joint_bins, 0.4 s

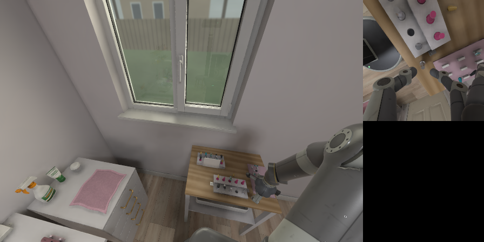R joints 27 33 9 126 -22 21 13, 475 -139 71, 6 -2 -100, 93 -37 6, 31, tips 0 -28 175, 30 125 157, 0 26 178, -30 124 157. Torso joints 768. Base. Camera 21 187 890, 74 28 -62, 35 -94 0

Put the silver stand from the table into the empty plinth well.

126 132 126 127 128 124 130 41 128 131 128 128 128 128 128 124 128 128 128 128 128 128 128 128
